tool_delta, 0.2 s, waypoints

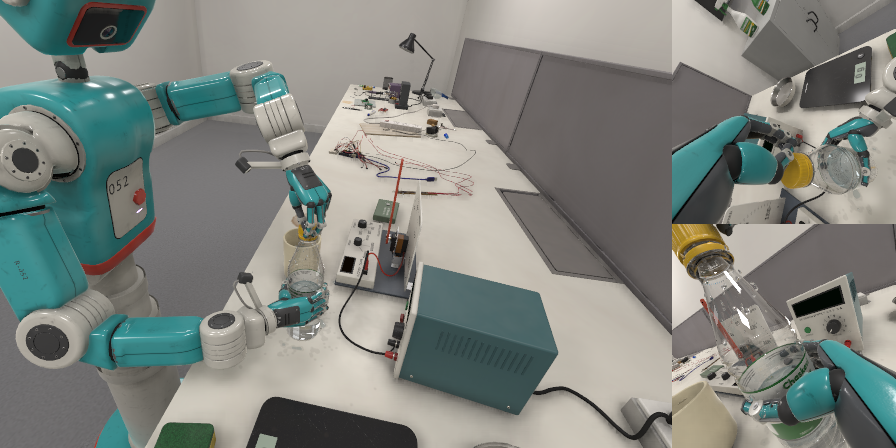R -18 399 443, 20 17 97, 98 -9 -19, 52, tips 18 0 82, 16 62 82, 5 61 83, -7 62 80, -19 69 67. L -24 273 433, 0 100 -1, -69 1 73, 0, tips 12 -36 76, 16 -41 83, 4 -43 83, -6 -26 41, -14 -26 37. Camera 493, 4 52 86, 100 -8 0

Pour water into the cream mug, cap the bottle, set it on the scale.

R496500497500500501485t497546486i498474498m498483497r500493500l500500500 L499501502500500500525t498527507i500497501m500498500r500500501l500500501
